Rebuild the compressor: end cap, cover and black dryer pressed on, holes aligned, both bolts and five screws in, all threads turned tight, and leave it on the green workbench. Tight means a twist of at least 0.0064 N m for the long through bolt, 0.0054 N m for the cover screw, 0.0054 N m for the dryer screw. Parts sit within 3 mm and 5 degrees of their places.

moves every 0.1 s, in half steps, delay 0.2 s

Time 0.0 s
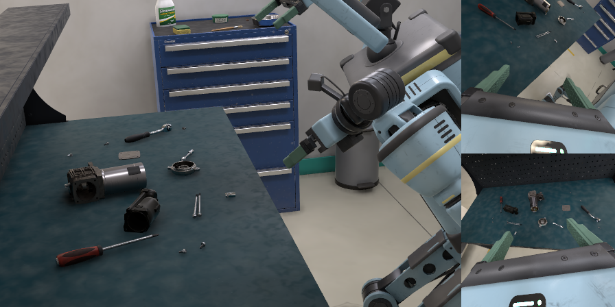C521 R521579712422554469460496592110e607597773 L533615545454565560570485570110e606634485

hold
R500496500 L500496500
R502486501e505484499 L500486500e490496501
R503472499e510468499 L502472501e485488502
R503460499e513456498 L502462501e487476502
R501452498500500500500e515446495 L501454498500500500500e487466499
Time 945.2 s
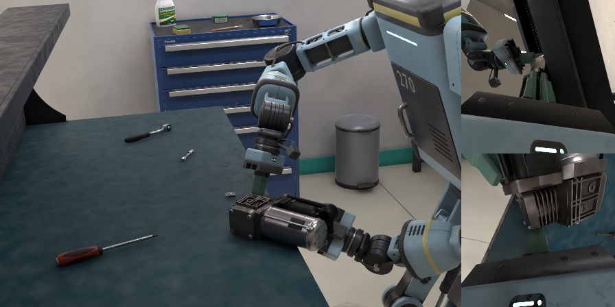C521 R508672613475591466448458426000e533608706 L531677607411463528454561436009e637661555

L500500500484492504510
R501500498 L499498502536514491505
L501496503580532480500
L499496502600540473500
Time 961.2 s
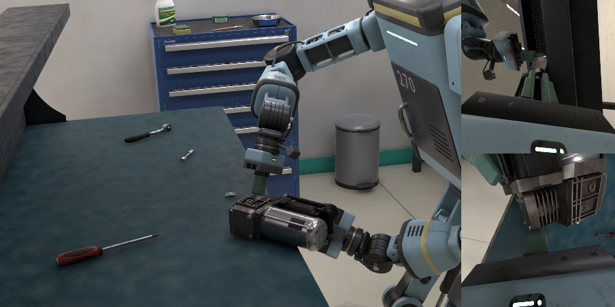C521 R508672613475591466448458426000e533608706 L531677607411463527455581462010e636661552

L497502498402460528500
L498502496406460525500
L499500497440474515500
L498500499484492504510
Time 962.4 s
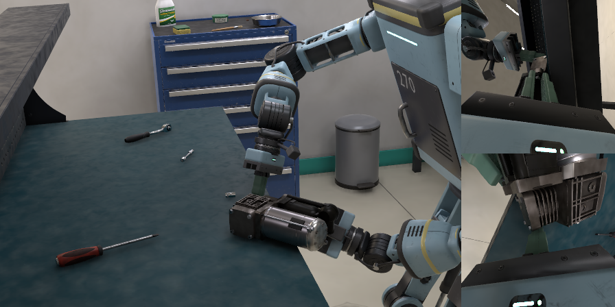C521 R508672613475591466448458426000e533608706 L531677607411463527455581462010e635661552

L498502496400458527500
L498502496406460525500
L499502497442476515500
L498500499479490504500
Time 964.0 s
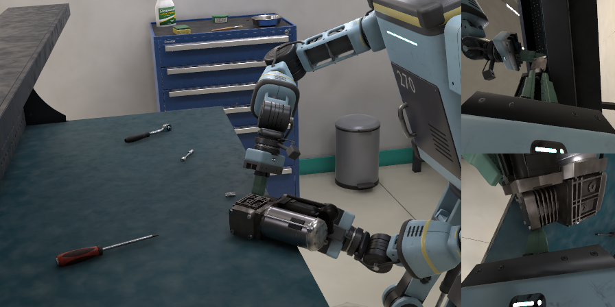C521 R508672613475591466448458426000e533608706 L531677607411464527455581462010e635661552

L497502498400460527500
L498502496406460525500
L499500497441474516500
L498500499484492504510
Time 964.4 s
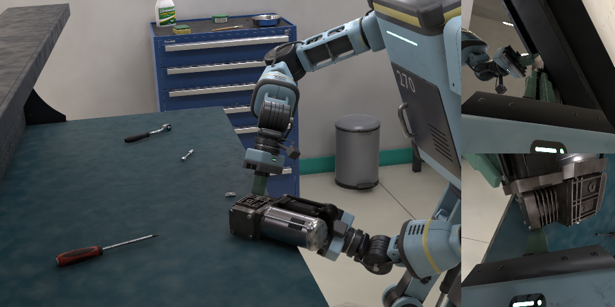C521 R508672613475591466448458426000e533608706 L531677607411463528458537417008e638661558

R500500500 L499498502534514490505
L498496503578532479500
R503500499 L501496503597540474500
L503498502594538475500
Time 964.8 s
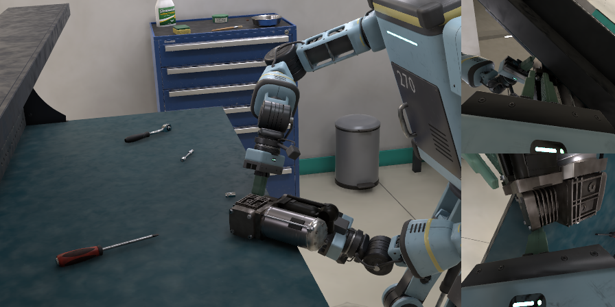C521 R508672613475591466448458426000e533608706 L531677607411463528460532414013e638661558

L502498501560524482500
L500500500515506495486
L500500500463484511500
L498502499421468523500
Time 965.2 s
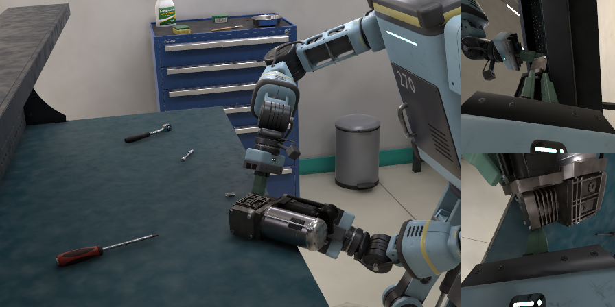C521 R508672613475591466448458426000e533608706 L531677607411464527456581462010e635661552

L497502498402460528500
L498502496406460525500
L499500497440474515500
L500500500484492504510
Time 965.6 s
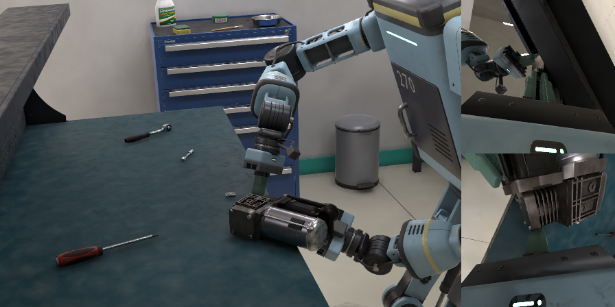C521 R508672613475591466448458426000e533608706 L531677607411463528457545422009e637661557

L499498502536514491505
L498498499581530478500
L500496500598540472500
L503498502594538475500
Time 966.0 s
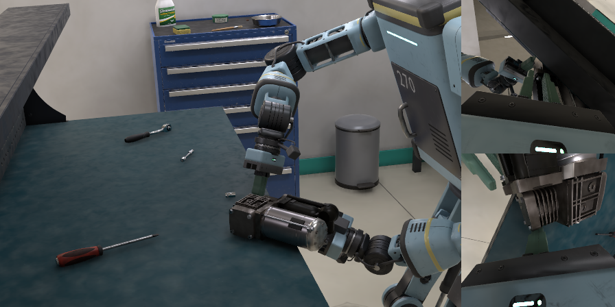C521 R508672613475591466448458426000e533608706 L531677607411463527458540418013e637661557

R501500498 L502498501559524484500
L499500502514508497486
L500502500463486511500
L498502499421466523500
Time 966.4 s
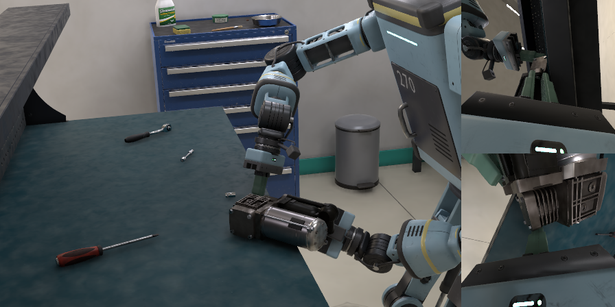C521 R508672613475591466448458426000e533608706 L531677607411464527455581462010e635661552

L497502498402458528500
L498502496406460525500
L499500497440474515500
L500500500482492503510
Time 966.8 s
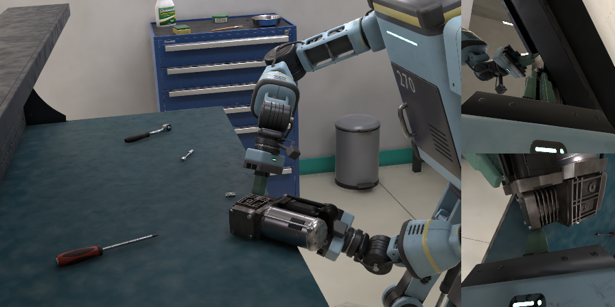C521 R508672613475591466448458426000e533608706 L531677607411462527459537417009e638661559

L499498502537514489505
L499496502581532478500
L499496502597540474500
L502498501594538475500
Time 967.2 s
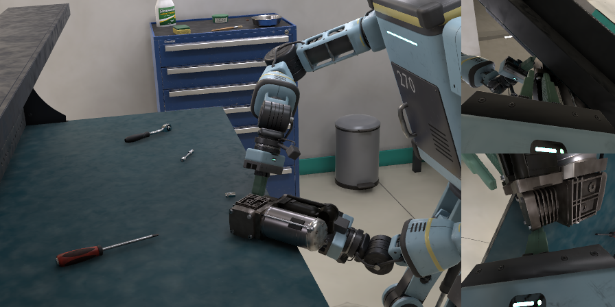C521 R508672613475591466448458426000e533608706 L531677607411463527458540419013e638661557

L502498501560524485500
L500500500516506496486
L498502499462486510500
L498502499419468522500
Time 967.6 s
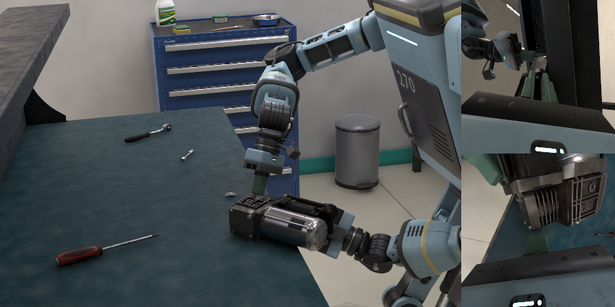C521 R508672613475591466448458426000e533608706 L531677607411463527455581462013e635661553

L497502498402460528500
L498502496406460525500
L499502497442474515500
hold
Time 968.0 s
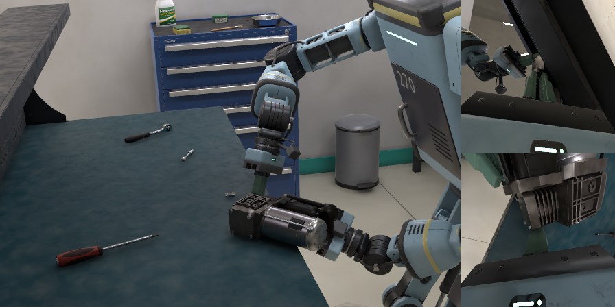C521 R508672613475591466448458426000e533608706 L531677607411463528457545422009e637661557

L500500500495496501500
L497498501
hold
L497498501508504498510e493502491
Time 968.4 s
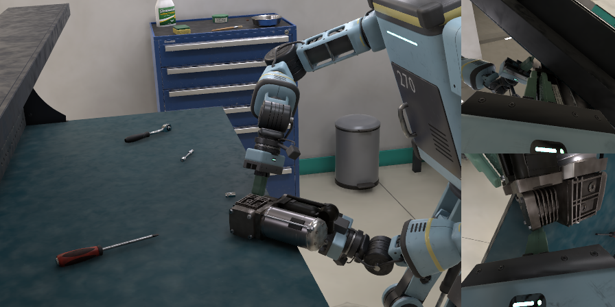C521 R508672613475591466448458426000e533608706 L531678607411463527464520409007e639661560

L498496503544518489506
L498494503582534479500
L501496503597542474500
L502496501593540474500
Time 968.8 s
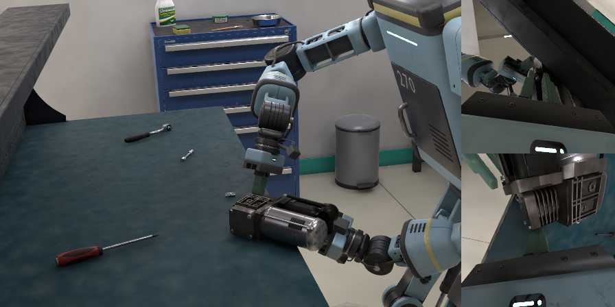C521 R508672613475591466448458426000e533608706 L531677607411463527460533414015e638661558

L501498503559524484500
L499498502516506496486
L497500501463486511500
L497500498418468523500
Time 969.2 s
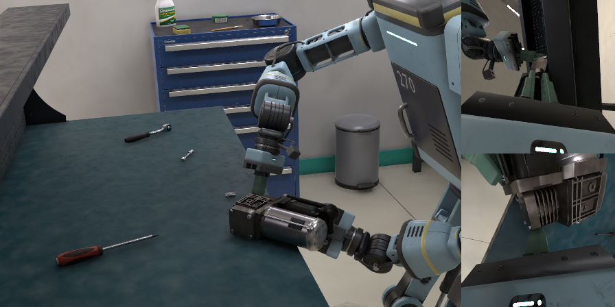C521 R508672613475591466448458426000e533608706 L531677607411463527455581463010e635661552

L497500498402458528500
L497500498405460527500
L498498499439474517500
L498498499483492506510
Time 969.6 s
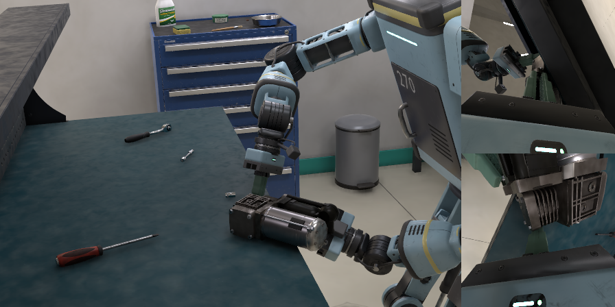C521 R508672613475591466448458426000e533608706 L531677607411463528458538418008e638661558

L499496502536512491505
L498496499578530479500
L499496502597540474500
L501498503594540475500
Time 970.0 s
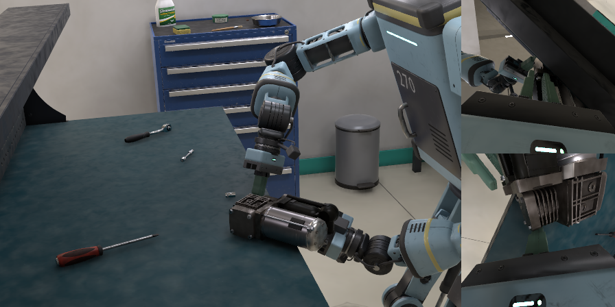C521 R508672613475591466448458426000e533608706 L531677607411463528460533415013e638661558

L502498504559526484500
L499498502516508496486
L497500501463486511500
L497500501421466523500
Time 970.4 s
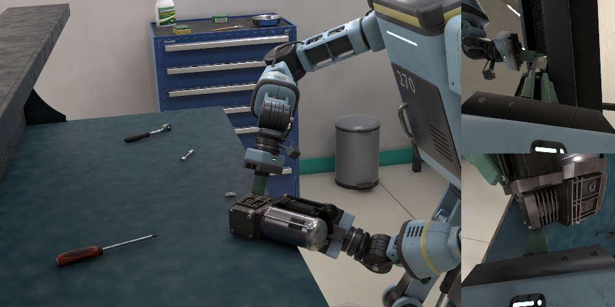C521 R508672613475591466448458426000e533608706 L531677607411463527455581463009e635661552

R500500500 L497500498402458528500
L497500498406460525500
R501500498 L498500499440474515500
L498498499484492504510
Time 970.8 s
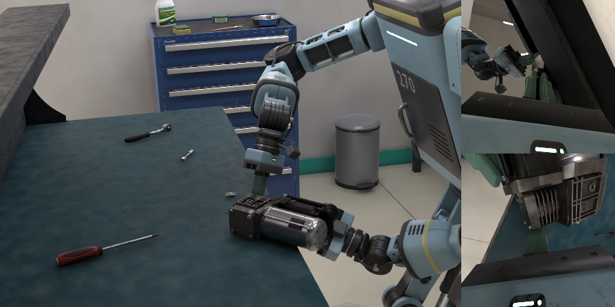C521 R508672613475591466448458426000e533608706 L531677607411463528458538417008e638661558

L499496502536514491505
L498496499580532480500
L499496502597540474500
L501498503595540473500
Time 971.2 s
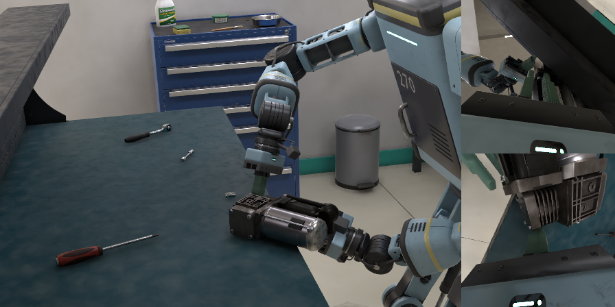C521 R508672613475591466448458426000e533608706 L531677607411463528460533414013e638661558

L501500503561526483500
L499500502516508496486
L497500501463486511500
L497500501419468522500
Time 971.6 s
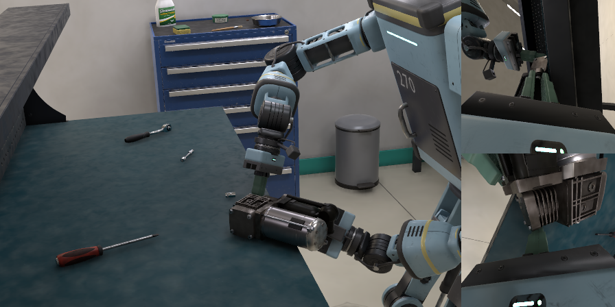C521 R507672613475591466448458426000e533608706 L531677607411463527455581463009e635661552

L497500498402460528500
L498500496406460525500
L499500497441474516500
L498498499484492504510
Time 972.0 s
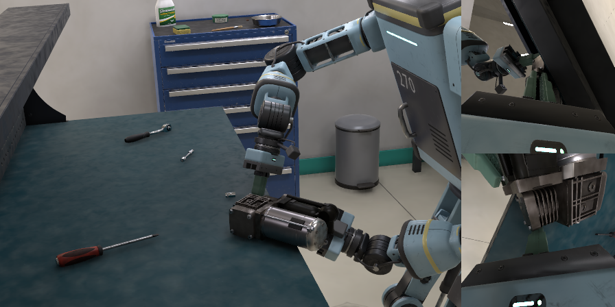C521 R507672613475591466448458426000e533608706 L531677607412463528458538417008e638661558

L499498502536514491505
L498496503580532480500
L496496500598540472500
L502498501594538472500e480500463
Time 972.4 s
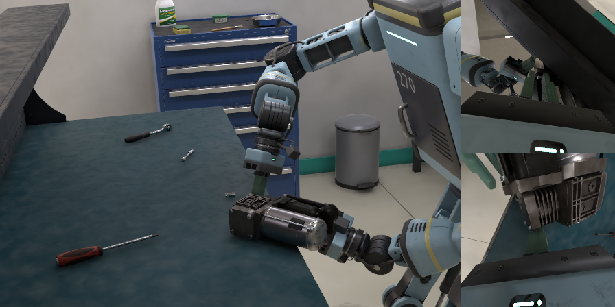C521 R507672613475591466448458426000e533608706 L531677607412463528457541419019e637661556

L502500501559524484500
L501498503516508496486
L498500499463486511500
L498500499421466523500
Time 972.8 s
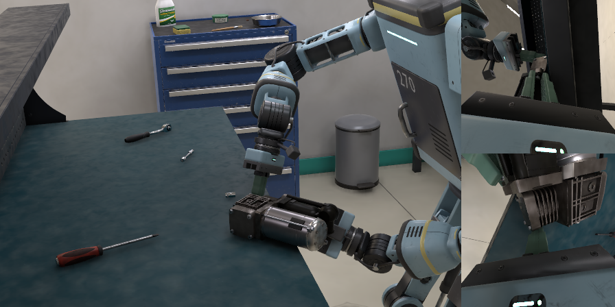C521 R507672613475591466448458426000e533608706 L531677607411463527455581462013e634661551

L495498497402458528500
R502500501 L495498497405460527500
L494496499440474518500
hold
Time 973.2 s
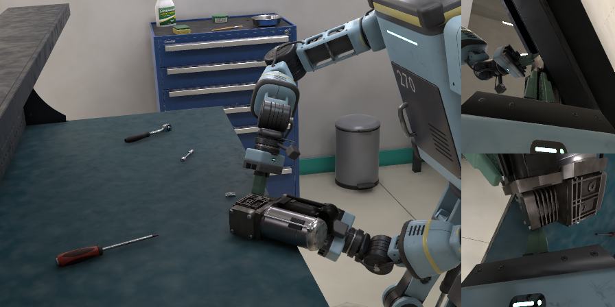C521 R507672613475591466448458426000e533608706 L532678607411464528459539418000e638661557

L495496501496498502500
R503502499
hold
L500500500500500500500
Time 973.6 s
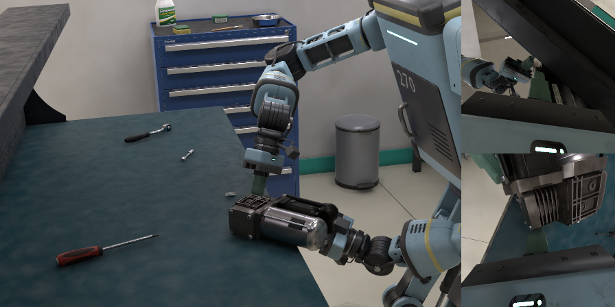C521 R507672613475591466448458426000e533608706 L532678607411463527463522410000e639661558

hold
R502502501
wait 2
L505502499500500500514
L511504497
L508504498
L503502499
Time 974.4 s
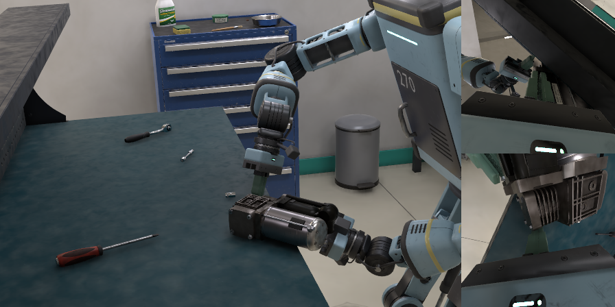C521 R507672613475591465448458426000e533608706 L532678606411463527463522410012e639661558

hold
R501500498
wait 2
L500500500507500500500
L502500501514502499500
L502500501517502499500
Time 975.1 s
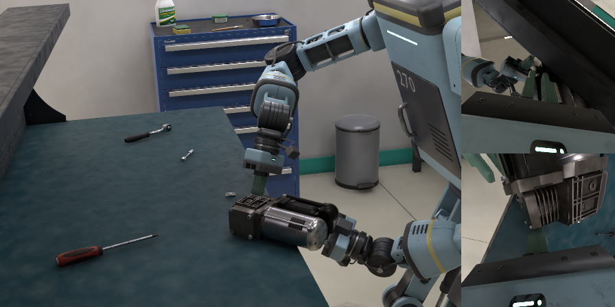C521 R507672613475591466448458426000e533608706 L533678606411463527463522410014e639661558

L502500501517502499500
L500498500517502499500
L500498500516502500500
L501500503516502500500
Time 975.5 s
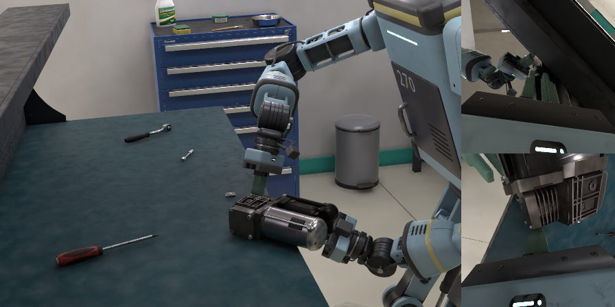C521 R507672613475591466448458426000e533608706 L533678607411461523462534414014e638661559

L501500503517502499500
L500498500515502498500
L500498500515502498500e493500496
L502500501517502499500
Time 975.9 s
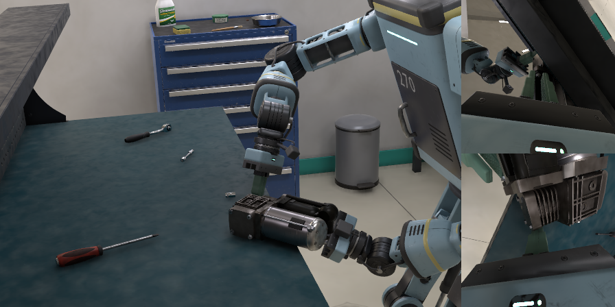C521 R507672613475591466448458426000e533608706 L533678607411459520461545420014e638661561

L500502500517502499500e490502497
L502502501517502499500
L500498500516502500500e490502497
L500498500516502500500
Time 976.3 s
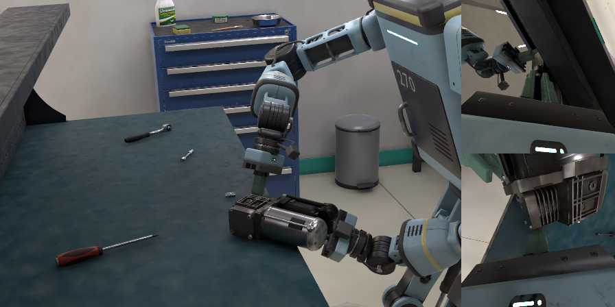C521 R507672613475591466448458426000e533608706 L533678607411458516461555426014e636661560

L500500500517502499500e489500496
L502502501517502499500
L502500501517502499500e490500497
L501500503515502498500
